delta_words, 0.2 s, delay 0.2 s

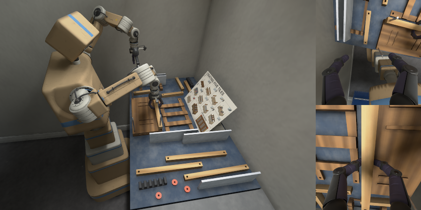R 1 750 792, 8 100 1, -98 8 -16, 21, tips 0 -20 147, 0 18 146. L -157 529 1021, 0 100 0, 39 0 -92, 100, tips 0 59 146, 0 -58 147. Base. Camera 821, 1 68 74, 100 -2 0

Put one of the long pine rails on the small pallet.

R left 1 up 1 away 2 tipaway 0 close 15t500507497i500492498 L away 1 tipaway 0 open 1t500500500i500500500 B500500500
